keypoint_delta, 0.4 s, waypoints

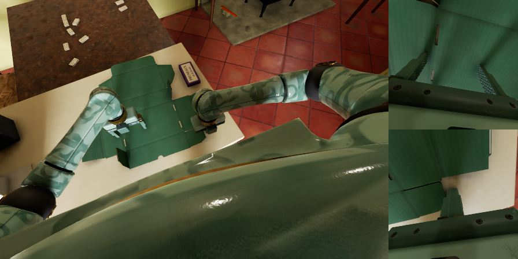R 53 616 255, 7 100 3, 94 -7 34, 0. L -256 614 255, 0 100 1, 94 0 35, 100. Base. Camera 628, 0 92 39, 100 0 0

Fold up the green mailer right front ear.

R490487498495499497495500497 L499511499502500497502501499 B500500500
